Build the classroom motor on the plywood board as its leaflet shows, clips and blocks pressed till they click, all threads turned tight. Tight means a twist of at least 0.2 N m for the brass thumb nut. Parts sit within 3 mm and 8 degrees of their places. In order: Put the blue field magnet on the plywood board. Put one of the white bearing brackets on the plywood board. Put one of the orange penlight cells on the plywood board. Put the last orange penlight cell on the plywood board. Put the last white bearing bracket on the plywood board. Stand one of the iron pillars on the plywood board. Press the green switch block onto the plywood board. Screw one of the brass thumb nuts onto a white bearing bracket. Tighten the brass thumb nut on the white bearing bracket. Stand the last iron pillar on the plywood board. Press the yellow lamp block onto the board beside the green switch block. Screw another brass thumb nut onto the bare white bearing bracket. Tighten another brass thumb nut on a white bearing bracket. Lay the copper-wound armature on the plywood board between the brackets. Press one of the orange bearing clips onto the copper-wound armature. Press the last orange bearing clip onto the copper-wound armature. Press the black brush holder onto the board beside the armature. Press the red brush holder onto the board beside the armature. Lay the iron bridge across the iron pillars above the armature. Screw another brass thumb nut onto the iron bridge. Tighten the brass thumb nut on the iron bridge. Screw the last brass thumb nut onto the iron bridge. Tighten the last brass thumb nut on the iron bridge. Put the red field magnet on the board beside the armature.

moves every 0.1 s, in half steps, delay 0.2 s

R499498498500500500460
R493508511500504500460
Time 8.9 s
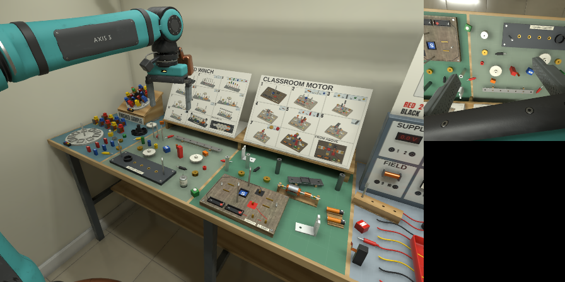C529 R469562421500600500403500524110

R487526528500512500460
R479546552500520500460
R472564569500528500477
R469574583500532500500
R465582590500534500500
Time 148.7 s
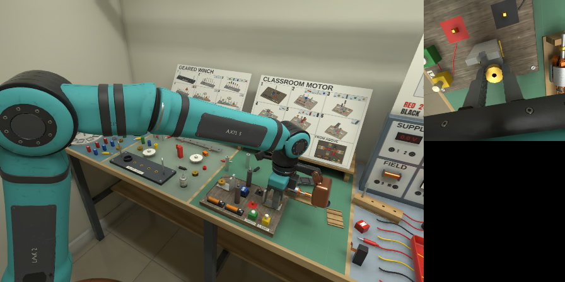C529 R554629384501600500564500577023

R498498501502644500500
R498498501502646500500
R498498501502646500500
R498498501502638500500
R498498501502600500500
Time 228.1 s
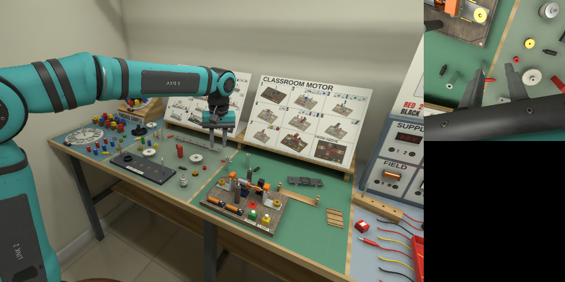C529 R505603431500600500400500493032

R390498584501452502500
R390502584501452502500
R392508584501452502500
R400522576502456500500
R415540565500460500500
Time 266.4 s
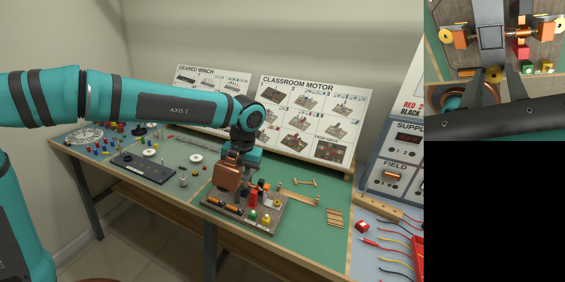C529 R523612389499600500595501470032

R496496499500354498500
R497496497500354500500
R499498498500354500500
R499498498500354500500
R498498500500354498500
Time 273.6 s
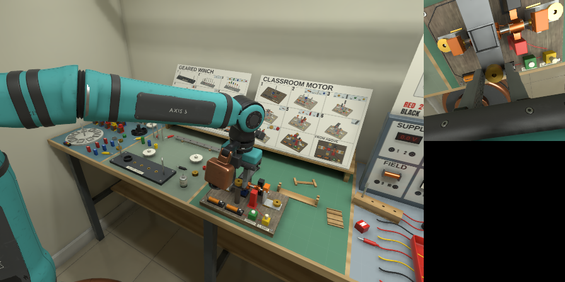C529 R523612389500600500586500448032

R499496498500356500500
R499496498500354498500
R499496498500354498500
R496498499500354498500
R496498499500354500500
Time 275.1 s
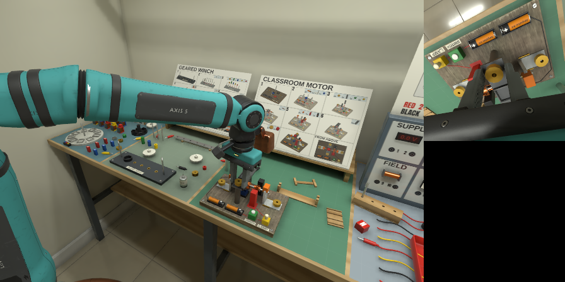C529 R523613389500600500426500567032

R498498500502354500500
R498496500500354500500
R499496498500354500500
R496496499500354500500
R499498498500354500500
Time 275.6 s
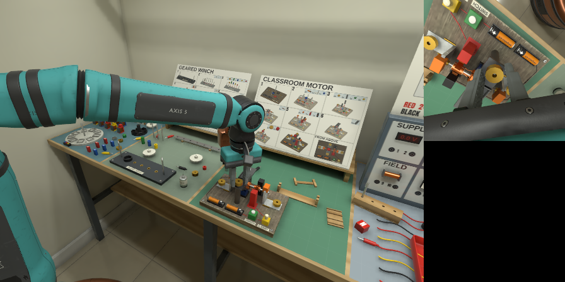C529 R523613389500600500408500460032

R498498500500354500500
R499498498500362500500
R498498500500402500500
R498498500498446500500
hold
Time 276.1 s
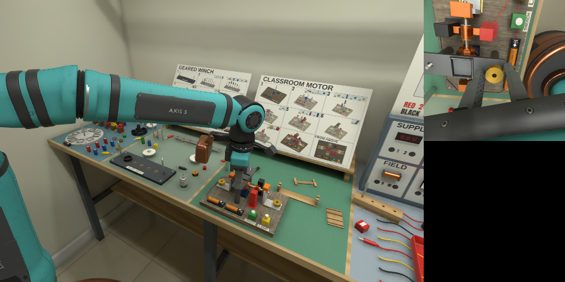C529 R523613389500600501488501401032

hold
R497496497500500500500
hold
hold
R498498500500500500468
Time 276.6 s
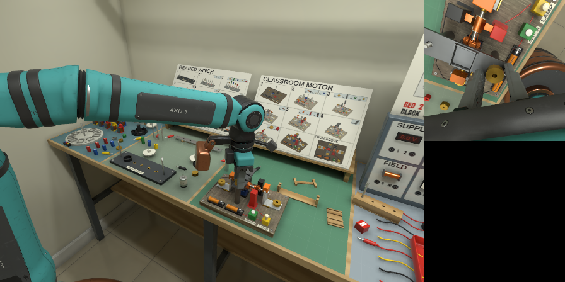C529 R523613389500600500512500401032

hold
hold
hold
R498498500500526500500
R498498500500570500500
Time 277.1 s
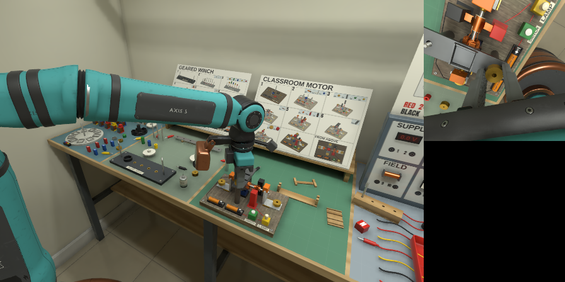C529 R523613389500600500512500401025

R498498500500612500500
R498498500500634500500
R499498498500642500500
R499498498500644500500
R499498498500646500500
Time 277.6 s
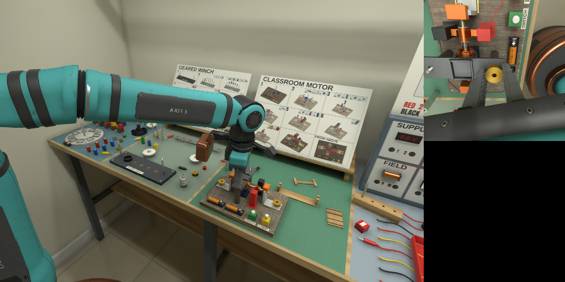C529 R523613389500600500472500404025

R499498498500646500500
R499498498500646500500
R499498498500646500500
R499498498500646500500
R499498498500646500500
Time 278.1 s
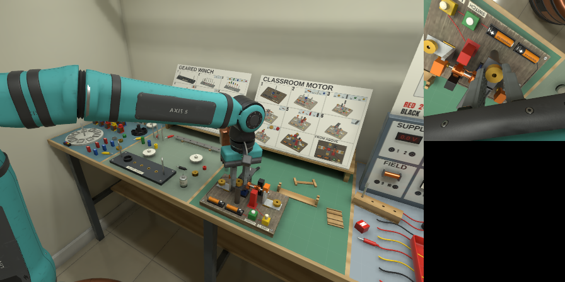C529 R523613389500600500401500486025

R499498498498646500500
R499498498498646500500
R499498498498646500500
R498498500498646500500
R498498500498646500500
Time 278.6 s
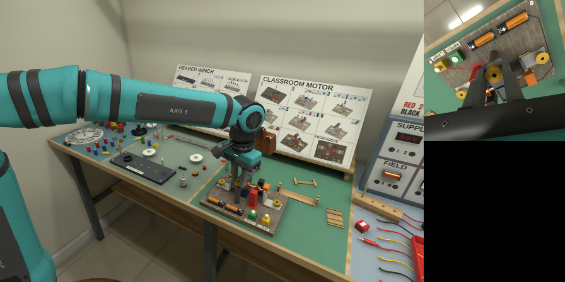C529 R523613389500600500438500578025

R498498500498646500500
R499498498498646500500
R499498498498646500500
R499498498498646500500
R498498500498646500500
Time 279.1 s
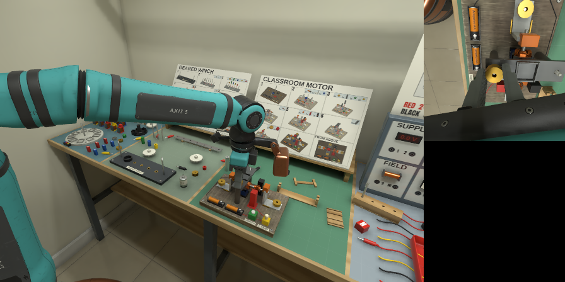C529 R523613389500600500537500593025

R498498500498646500500
R498498500500646500500
R498498500500644500500
R498498500500644500500
R498498500500620500500
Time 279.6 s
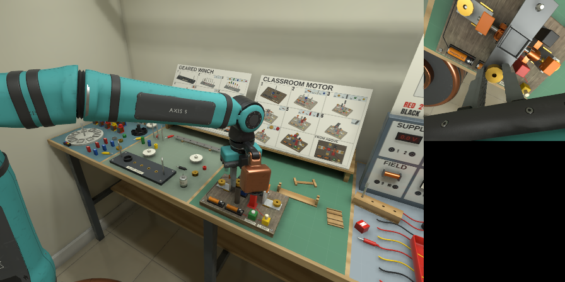C529 R523613389500600500599500515024

R498498500500578500500
hold
hold
hold
hold
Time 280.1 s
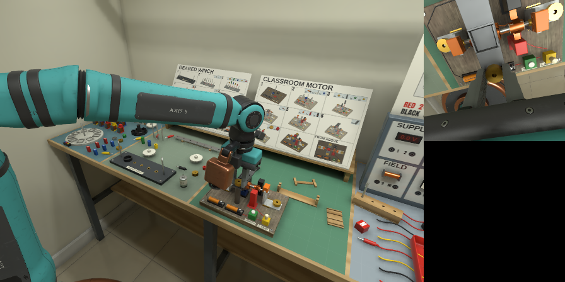C529 R523613389500600499583500444024

R498498500502500500510
R498498500502500500507
hold
hold
R499496498500492500500
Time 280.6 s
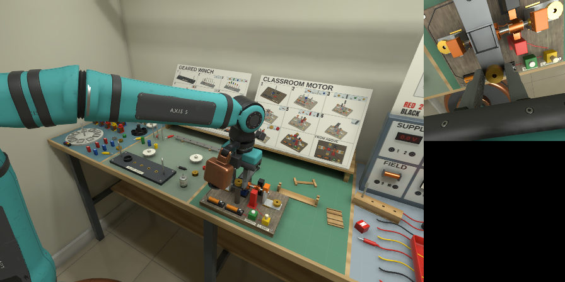C529 R523613389500600500582500443031

R499496498500452500500
R499496498500408500500
R498498500500374500500
R496498499500360498500
R496498499500356498500
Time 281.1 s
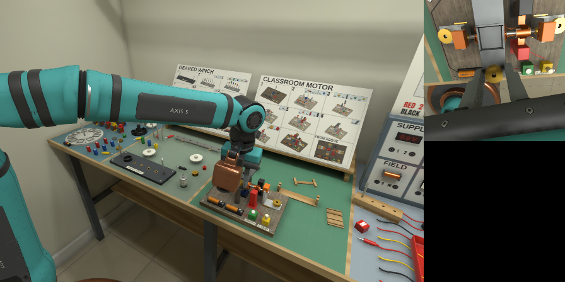C529 R523613389499600500595501470031

R496496499500354498500
R499496498500354500500
R499498498500354500500
R499498498500354500500
R498498500500354498500
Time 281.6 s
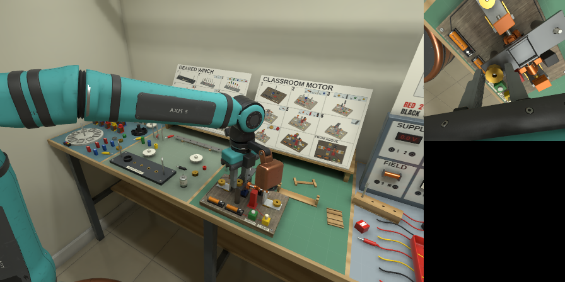C529 R523613389500600500574501567031

R498496500500354498500
R498496500502354499500
R499496498502354500500
R499498498500354500500
R498498500500354500500
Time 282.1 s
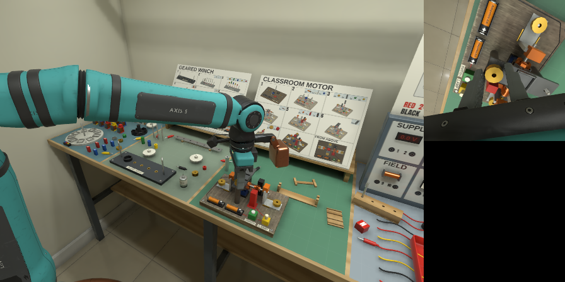C529 R523613389500600500479500598031

R496498499500354500500
R496496499502356500500
R499496498502356500500
R499498498502354500500
R499498498500354500500
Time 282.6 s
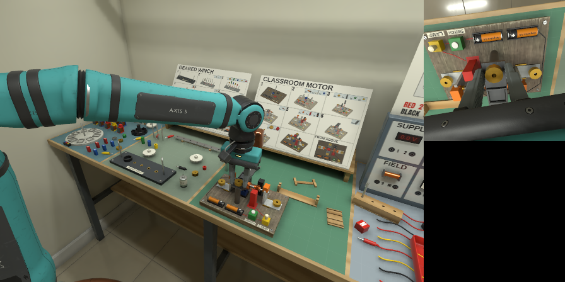C529 R523613389500600500405500531031

R498498500500354500500
R498496500500354500500
R498498500500354500500
R498498500500354500500
R499498498500354500500
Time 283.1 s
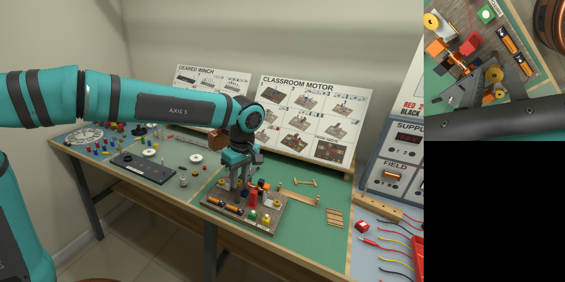C529 R523613389500600500425500434031

R499498498500362500500
R499498498500402500500
R498496500498446500500
hold
hold
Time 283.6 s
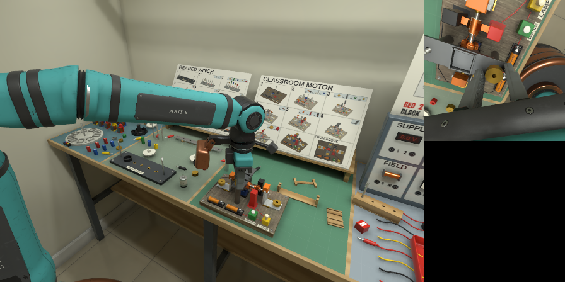C529 R523613389500600501507501400031

R496498499500500500500
hold
R497498497500500500469
hold
hold
hold
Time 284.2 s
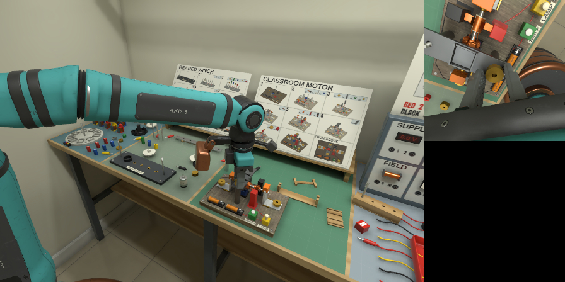C529 R523613389500600500512500401030

R498498500500526500500
R498498500500570500500
R498498500500612500500
R498498500500634500500
R498498500500642500500
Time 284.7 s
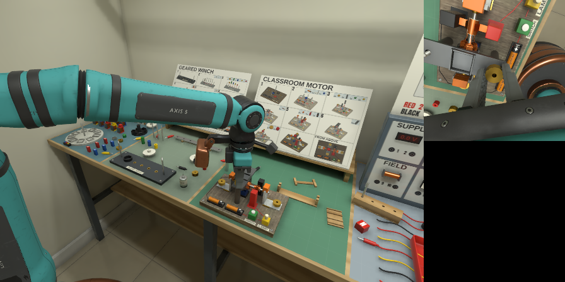C529 R523613389500600500499500400024

R498498500500646498500
R498498500500646498500
R499496498500646498500
R499496498500646498500
R499496498500646498500
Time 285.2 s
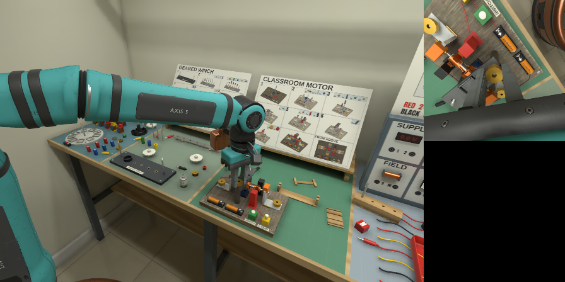C529 R523613389499600500410499456023

R499496498500646498500
R499496498500646498500
R498496500500646498500
R498496500498646500500
R498496500498646500500
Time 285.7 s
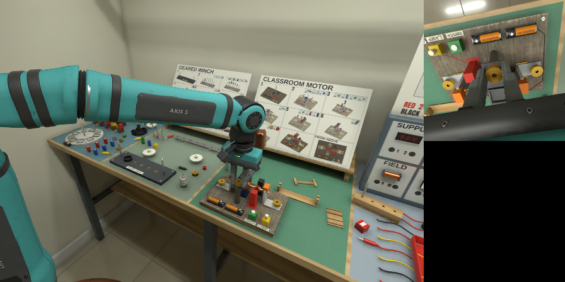C529 R523613389500600500417499556023

R499496498498646500500
R499496498498646500500
R499496498498644500500
R499496498498644500500
R498496500498646500500
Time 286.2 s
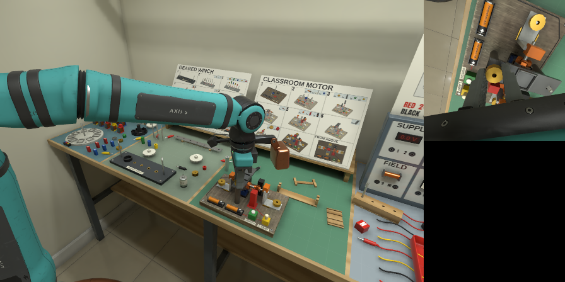C529 R523613389500600500507500600023

R498496500498646500500
R498496500500648500500
R498496500500648500500
R498496500500648500500
R498496500500650502500
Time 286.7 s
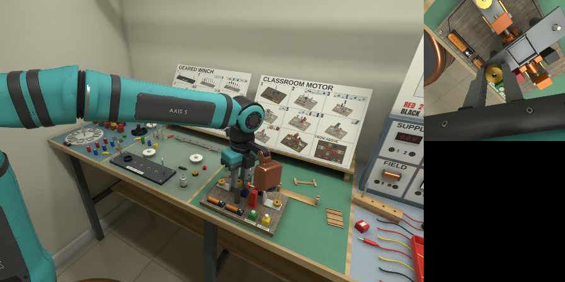C529 R523613389500600500589500546024

R498498500500648502500
R498498500500624500500
R499498498500578500500
hold
hold
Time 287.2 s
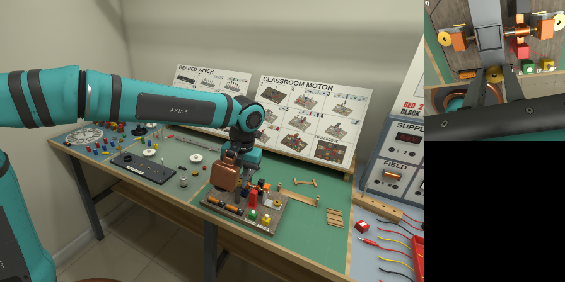C529 R523613389500600500587500451025

hold
hold
R498498500500532500500
R498498500500556500500
R498498500500554500500
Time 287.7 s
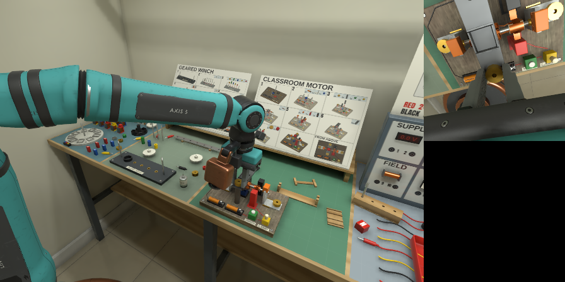C529 R523613389500600500583500444025

hold
hold
hold
hold
R499496498500502500515
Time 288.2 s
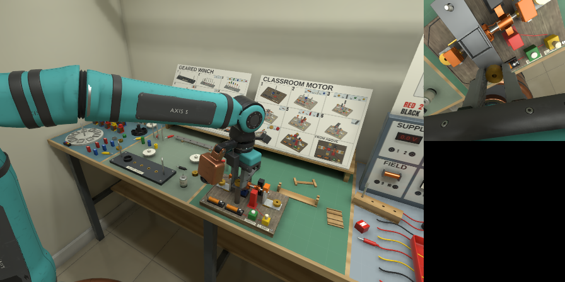C529 R523613389500600500565500424024

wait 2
R496498499
R496494499
R493470502500498498500
R486446507500492498500
R459438525500468500500
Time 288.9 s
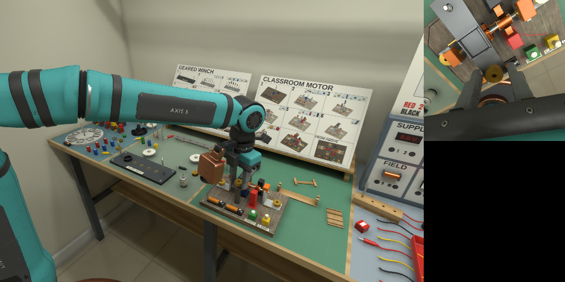C529 R523613389499600500564500424039

R429446546500440500500
R404466562500418500500
R392482570502406500500
R387494571502404500500
R387496573502402500500
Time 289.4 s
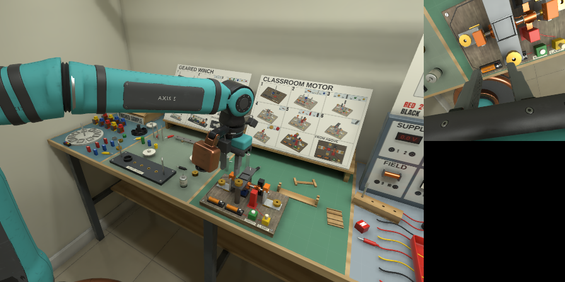C529 R514603395500600499583500444039

R387498573500404500500
R387496573500404500500
R387498573500404500500
R387498573501402502500
R387498573501402502500
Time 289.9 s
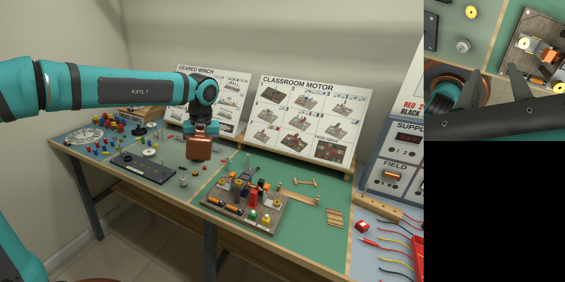C529 R491603410500600499600500509039

R387496573501404502500
R386498574502404500500
R386498574502404500500
R387498573502404500500
R387498573500404502500
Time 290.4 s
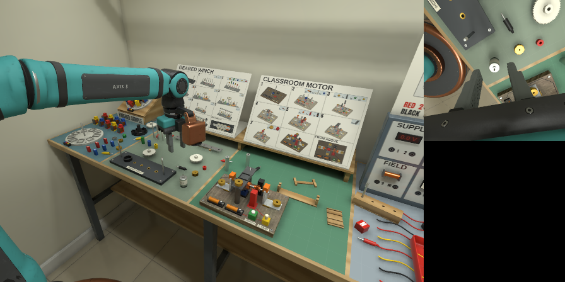C529 R468603426500600499570500571039

R387498573500402502500
R386498574501402502500
R386498574501404502500
R389498573502404500500
R389498573502404500500
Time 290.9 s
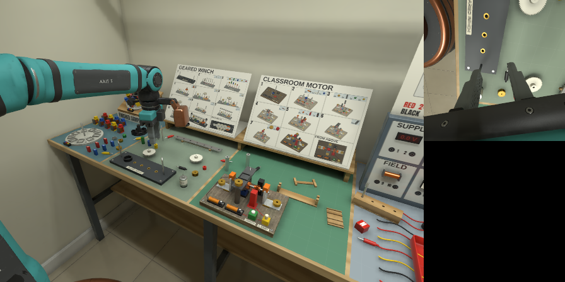C529 R445603441501600499508501600039

R389498573501404502500
R388498575501404502500
R388500575501404502500
R387506573501404502500
R389514573501404502500
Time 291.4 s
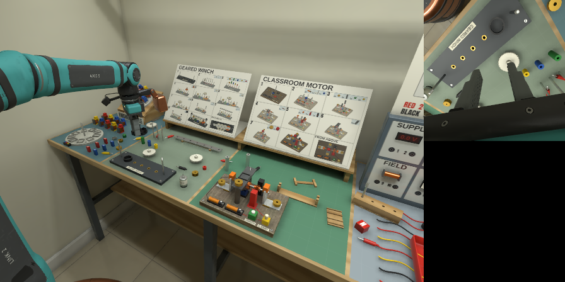C529 R423603457501600499443501582039

R394532570501404502500
R403550564501406502500
R421570552501422502500
R443582537500444502500
R466582522500468500500
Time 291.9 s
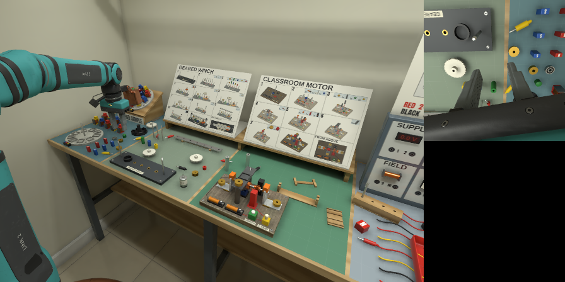C529 R403606470501600500406501533039

R483572512
R493546504502496500500
hold
hold
R500500498
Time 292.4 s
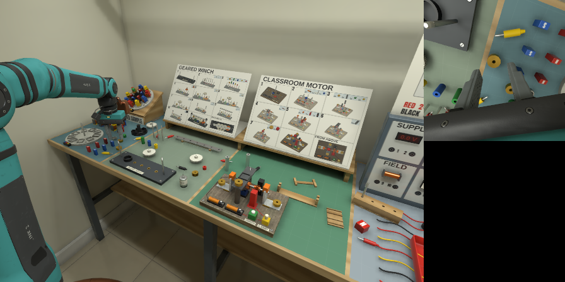C529 R393622477501600500400501500039

hold
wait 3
R503498497
hold
hold
R502498499
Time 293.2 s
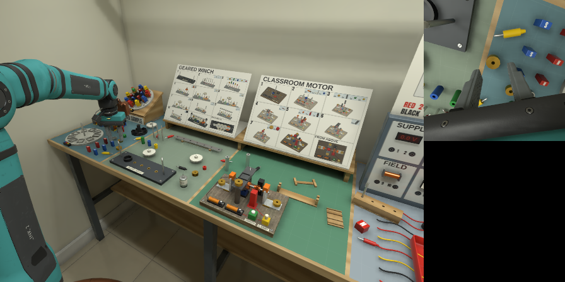C529 R393624477500600500400500501039

hold
hold
R502518500
R503538503
R503552503
R502548500
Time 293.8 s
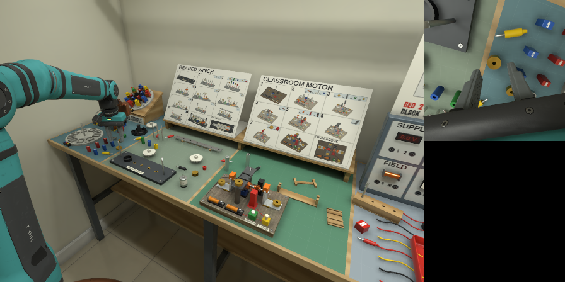C529 R393625477500600500400500501039

R500540498
R500530498
R500518498
R500508498
hold
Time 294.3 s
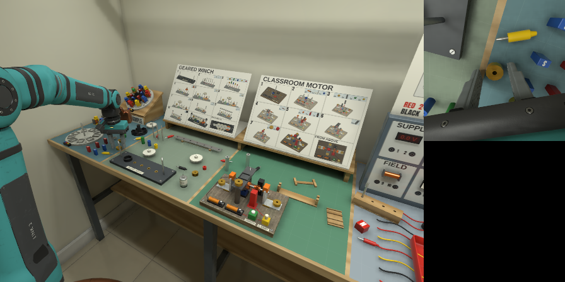C529 R393634478500600500400500501039

hold
hold
R500498498500500500461
hold
hold
hold
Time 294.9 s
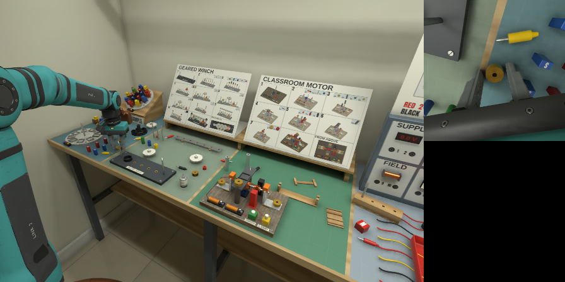C529 R393635478500600500400500501025

R500482498
R500454498
R503420497
R510390494
R531382485500492500500
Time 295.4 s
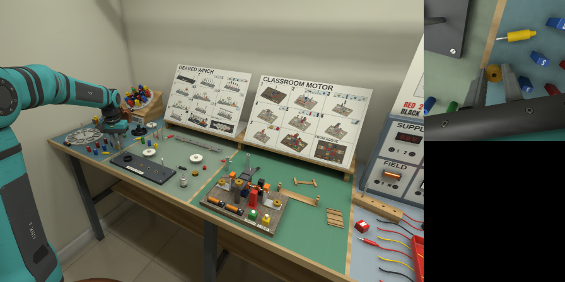C529 R393632478500600500400500501023

R561392470500478500500
R592422455500464500500
R615450444500456500500
R625474439500454500500
R630488436500452500500
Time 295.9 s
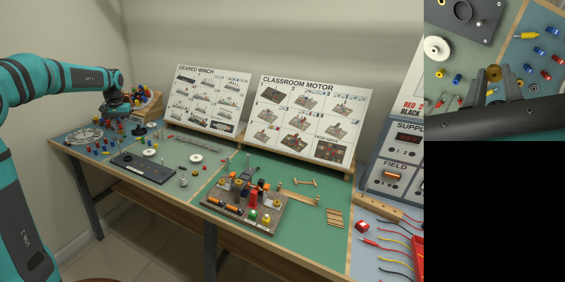C529 R404611473500600500401500488023

R632494436498452500500
R632496436499452498500
R632496436499452498500
R632496434500452498500
R632496436500452498500
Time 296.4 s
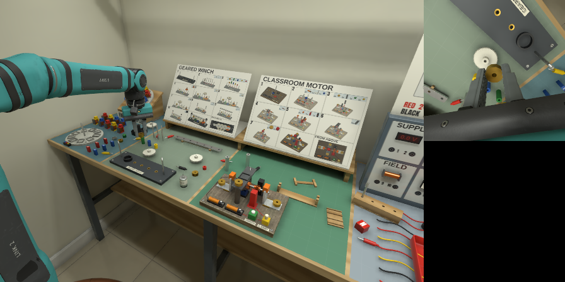C529 R430609460499600500411500455023

R632496436500454498500
R632496436499454498500
R632496436499454498500
R632496436499452498500
R632496436499452498500
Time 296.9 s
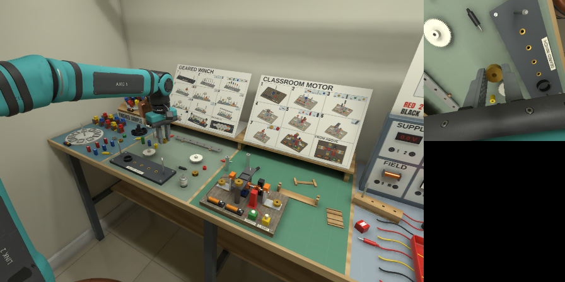C529 R457609447499600501431500428023

R632496436499452498500
R632496436499452498500
R632498436498452500500
R632498436500452500500
R632496436500454498500
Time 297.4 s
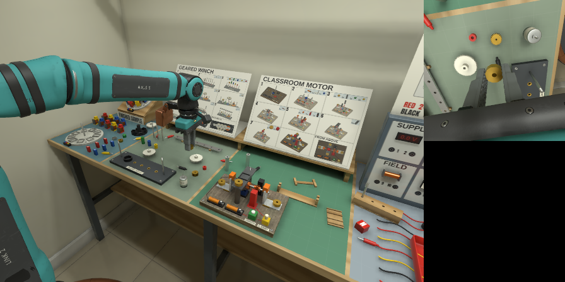C529 R484608434499600500459500409023

R632496436499454498500
R630496436499452498500
R630496436499452498500
R625498439499454498500
R616496442499458498500
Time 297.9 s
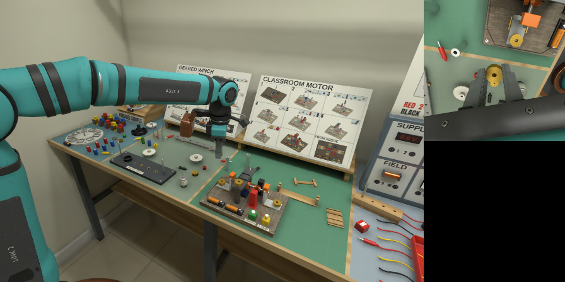C529 R511608421499600501492501400023

R601496451499466498500
R583496459499476498500
R559498471499486498500
R533498484
hold
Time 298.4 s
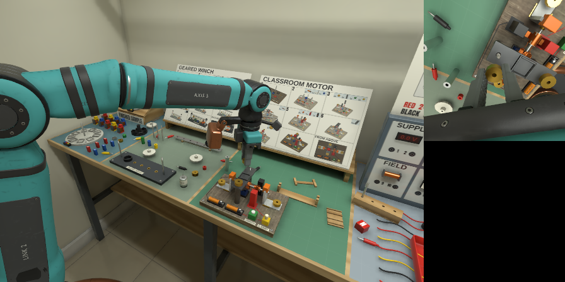C529 R532608411499600500518500402023

R503498497500500500500
hold
hold
hold
hold
